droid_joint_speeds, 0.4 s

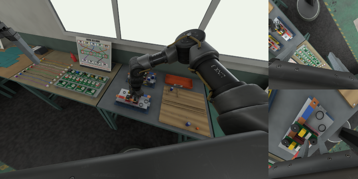R joints 94 7 -118 96 -62 2 62, 492 -74 949, 0 0 -100, -90 -44 0, 30. L joints 161 37 -130 114 -80 51 164, 400 321 1362, 0 0 -100, -22 98 0, 110. Torso joints 842. Base. Camera 124 -10 1531, 61 -8 -79, -14 -99 0

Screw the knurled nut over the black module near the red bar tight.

[0.18, -0.12, -0.32, 0.03, 0.33, 0.14, -2.10, 0.72, 0.00, 0.00, 0.00, -0.01, 0.00, 0.00, -0.01, 0.00, -0.002, 0.000, 0.000, 0.000]
